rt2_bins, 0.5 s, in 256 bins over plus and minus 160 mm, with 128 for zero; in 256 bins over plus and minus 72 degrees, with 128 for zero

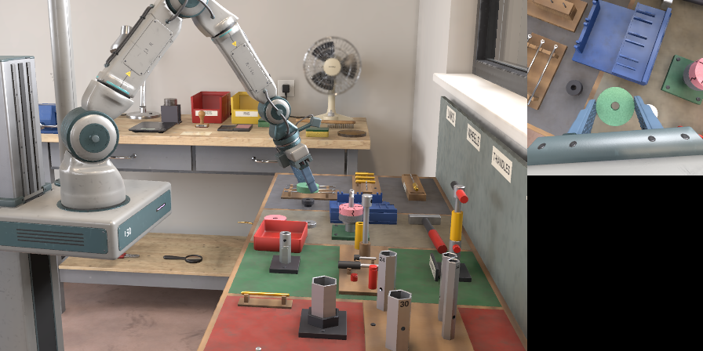R 513 309 91, 36 22 -91, 54 -84 0, 58. Base. Camera 755 -1314 522, -21 95 -24, 98 22 0

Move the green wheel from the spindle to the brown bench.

0 121 134 79 128 128 132 144 128 128 128
